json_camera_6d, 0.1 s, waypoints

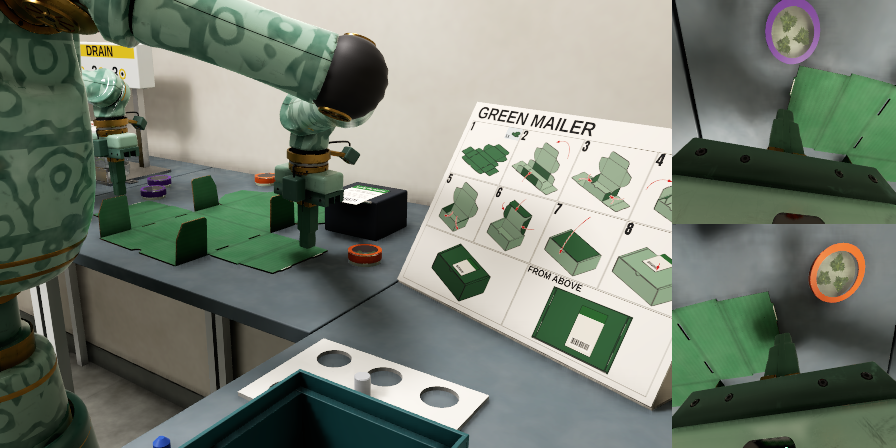R -47 26 1087, -3 94 33, 77 23 -59, 0. L -466 -75 1416, 4 96 26, 77 14 -62, 0. Base. Camera 392, -1 -95 -30
{"right": {"position": [-0.047, 0.026, 1.087], "rotation": [0.636, -0.236, 0.735, 0.771, 0.228, -0.594], "gripper": 0.000}, "left": {"position": [-0.466, -0.075, 1.416], "rotation": [0.634, -0.229, 0.739, 0.772, 0.138, -0.620], "gripper": 0.000}, "base": [0.000, 0.000, 0.000]}

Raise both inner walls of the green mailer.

{"right": {"position": [-0.042, 0.050, 1.086], "rotation": [0.636, -0.235, 0.735, 0.772, 0.217, -0.598], "gripper": 0.000}, "left": {"position": [-0.474, -0.055, 1.426], "rotation": [0.634, -0.231, 0.738, 0.773, 0.162, -0.613], "gripper": 0.000}, "base": [0.000, 0.000, 0.000]}
